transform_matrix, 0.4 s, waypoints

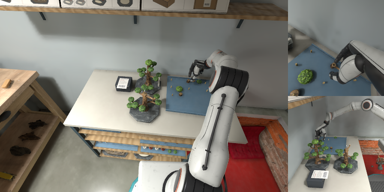R 829 -201 89, -6 18 -98, 100 0 -6, 22, tips 21 36 177, 22 97 178, 9 62 106, -14 58 94, -31 56 84. Base. Camera 21 157 786, 65 2 -76, 3 -100 0
matrix: 0.010 0.998 -0.060 0.829 0.983 0.001 0.181 -0.201 0.181 -0.061 -0.982 0.089; gripper: 0.022; thumb: 0.021 0.036 0.177; index: 0.022 0.097 0.178; middle: 0.009 0.062 0.106; ring: -0.014 0.058 0.094; little: -0.031 0.056 0.084
base: 0.000 0.000 0.000

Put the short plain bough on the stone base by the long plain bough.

matrix: -0.040 0.999 0.004 0.842 0.984 0.039 0.173 -0.215 0.172 0.011 -0.985 0.082; gripper: 0.021; little: -0.030 0.056 0.085
